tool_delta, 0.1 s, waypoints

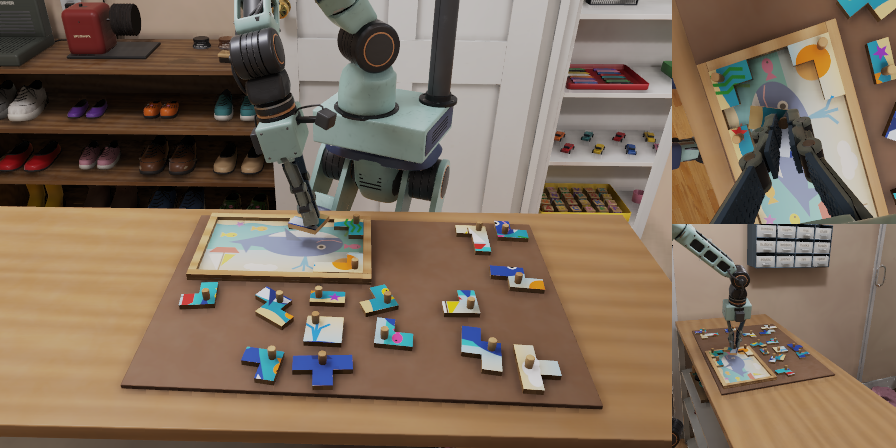R -47 530 876, 25 97 -3, -8 -1 -100, 10. Base. Camera 618, 0 54 84, 100 0 0

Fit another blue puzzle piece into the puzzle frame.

R514462512512501458490 B500500500
